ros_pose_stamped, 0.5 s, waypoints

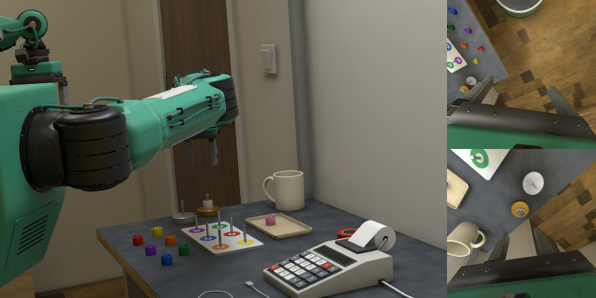R 860 -186 929, 26 0 -97, -1 100 0, 50. L 616 130 1101, 0 0 -100, 0 100 0, 110. Camera -977 -745 1278, 95 26 -17, 25 -97 -8
right_pose: {position: {x: 0.8604, y: -0.1855, z: 0.9286}, orientation: {x: -0.003, y: 0.991, z: 0.001, w: 0.132}}
right_gripper: {position: 0.0503}
left_pose: {position: {x: 0.6156, y: 0.1304, z: 1.1007}, orientation: {x: 0.000, y: -1.000, z: -0.001, w: 0.001}}
left_gripper: {position: 0.1100}

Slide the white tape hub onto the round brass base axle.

finished: true
